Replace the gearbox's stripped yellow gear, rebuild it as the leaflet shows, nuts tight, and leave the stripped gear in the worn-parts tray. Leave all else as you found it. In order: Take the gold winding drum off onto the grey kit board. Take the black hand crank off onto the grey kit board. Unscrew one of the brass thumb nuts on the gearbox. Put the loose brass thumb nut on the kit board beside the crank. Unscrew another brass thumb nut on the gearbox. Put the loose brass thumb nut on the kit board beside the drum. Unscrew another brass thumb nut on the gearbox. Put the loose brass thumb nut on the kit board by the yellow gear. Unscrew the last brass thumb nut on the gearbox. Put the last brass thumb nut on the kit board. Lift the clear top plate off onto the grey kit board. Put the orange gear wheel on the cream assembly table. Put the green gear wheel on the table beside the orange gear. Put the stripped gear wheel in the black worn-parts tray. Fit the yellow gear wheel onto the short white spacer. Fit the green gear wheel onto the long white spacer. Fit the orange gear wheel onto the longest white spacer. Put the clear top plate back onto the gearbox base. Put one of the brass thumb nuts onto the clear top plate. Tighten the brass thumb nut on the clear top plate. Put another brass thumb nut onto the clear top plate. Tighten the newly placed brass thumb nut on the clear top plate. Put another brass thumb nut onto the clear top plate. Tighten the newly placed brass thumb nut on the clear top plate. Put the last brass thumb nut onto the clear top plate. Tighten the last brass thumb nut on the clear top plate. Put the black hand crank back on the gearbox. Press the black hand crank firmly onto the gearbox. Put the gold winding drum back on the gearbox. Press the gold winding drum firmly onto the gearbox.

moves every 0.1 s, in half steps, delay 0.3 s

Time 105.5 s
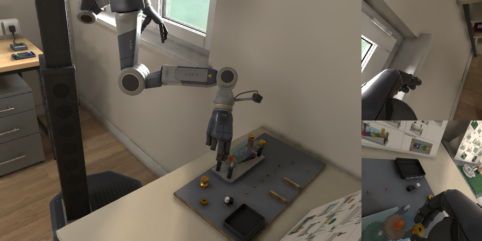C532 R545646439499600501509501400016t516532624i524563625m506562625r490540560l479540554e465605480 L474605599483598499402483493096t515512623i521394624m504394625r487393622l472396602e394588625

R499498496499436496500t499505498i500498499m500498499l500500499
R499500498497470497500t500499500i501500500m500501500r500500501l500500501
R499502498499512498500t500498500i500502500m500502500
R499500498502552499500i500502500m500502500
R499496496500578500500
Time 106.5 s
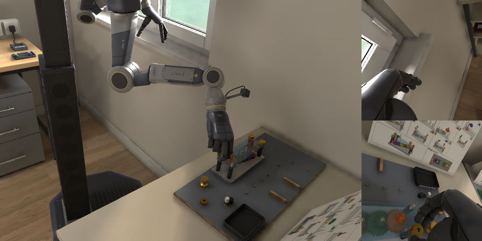C532 R545646439501600500502500400020t516529624i524564625m506564625r491540559l478541553e467605480 L474605599483598498402483493096t515512623i521394624m504394625r487393622l472396602e394588625

R498502501t499507498i500498499m500498499r499500504l500499503
Rt500514496i499494498m500495497r499501498l500501498
R496498499500494500500t501514496i499493499m500494498r500500497l501500497
R497498499500458500500r500500497l501501497
R497496499502416499500r500500497
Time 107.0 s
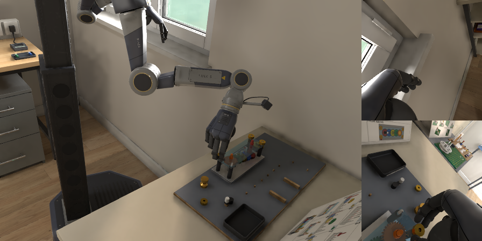C532 R545646439500600500453500412016t516532624i524562624m506563624r490540564l479539558e480602473 L474605599483598499402483493096t515512623i521394624m504394625r487393622l472396602e394588625

R497496499502396499500l500500498
R497496497500392500500r500500497l500500498
R499496496497400499500t499513496r500501497l500500498
R499498496499410498500
R499498496499430498500t499508498i500497499m500498499r500500499
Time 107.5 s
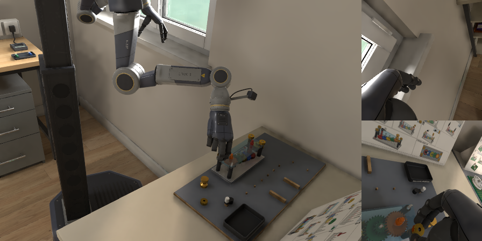C532 R545646439499600501525501403014t517532624i523562625m506562625r490540560l479540554e462605482 L474605599483598499402483493096t515512623i521394624m504394625r487393622l472396602e394588625

R499498498499464496500t500501500i500499500m500499500r500499501l500500501
R500500500499504498500t500499500i500501500m500501500
R499500498500546500500t500498500i500503500m500503500
R499498496500574500500
R499496498500590500500t500499500
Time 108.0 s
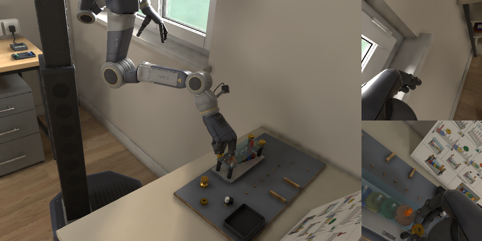C532 R545646439500600500566500425016t517531624i524562625m506562625r490540559l478540553e456605489 L474605599483598499402483493096t515512623i521394624m504394625r487393622l472396602e394588625

R500496500500602500500
R500500500500608500500e589486435
R498504501500608500500
R497502499501576502500i500501500m500501500r500500502l500500502
R499498503501532502500t500499500
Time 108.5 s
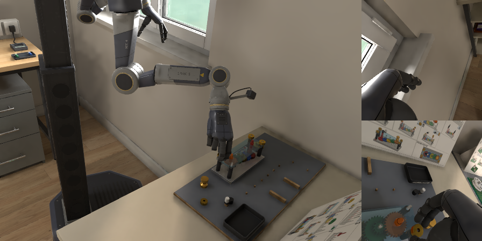C532 R545646439501600500485500401021t516529624i524565625m506565625r490540559l478540554e471604476 L474605599483598498402483493096t515512623i521394624m504394625r487393622l472396602e394588625

R496498501
Rt499499500r500500502l500500502
Rt499502500i500499500m500499500r500500505l501499504
Ri499500500m501500500
Rt500507499i500498500m500498500r500500502l501500501
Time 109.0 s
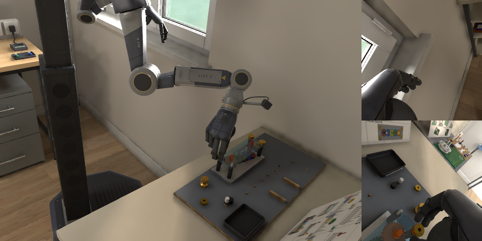C532 R545646439500600499452499412022t516528624i524566625m506566625r490540561l478540556e480602473 L474605599483598499402483492096t515512623i521394624m504394625r487393622l472396602e394588625

R497500499502498499500t500503500i500497500m500497500r500500501l500500501
R497498499500496500500t500504499i500499500m500499500
R497498499500466500500t501508498i500498499m500498499r500501498l500500498
R498498501500422500500t501511497i499497499m500497499r500500497
R496496499500398500500t501512496m500496498l501501497
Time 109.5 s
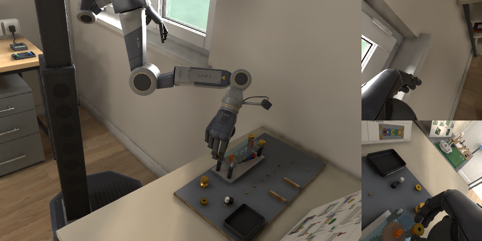C532 R545646439500600500454500411018t515531624i524563625m506563625r490540566l479539559e480602473 L474605599483598499402483492096t515512623i521394624m504394625r487393622l472396602e394588625

R497494497500392500500i499496499r500500497l501501497
R498496494499398498500t499511496r500500497
R498496494499410498500t498512496i500494498m500495498l500500498
R498496494499424498500t499508498i500496499m500497499l500500499
R499498496499456496500t500502500i500499500m500499500r500500501l500500501
